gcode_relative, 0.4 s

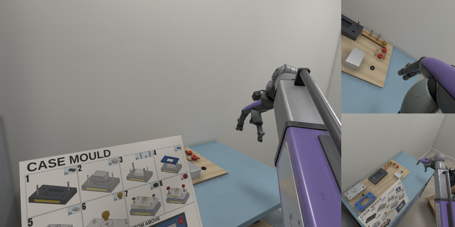R 656 -350 261, 0 0 -100, 100 0 0, 93, tips 15 -10 122, 24 103 119, 6 105 123, -9 32 82, -19 33 75. Base. Camera 102 110 473, 94 -27 -23, -27 -96 4

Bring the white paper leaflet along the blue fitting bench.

G91 G1 X-1.2 Y46.6 Z5.5 A-0.3 B2.9 C1.4 S84.8
M100 (thumb) 0.2 8.7 0.0
M100 (index) -0.1 -7.8 2.6
M100 (middle) 0.6 -8.9 0.0
M100 (ring) -0.3 -0.2 -2.7
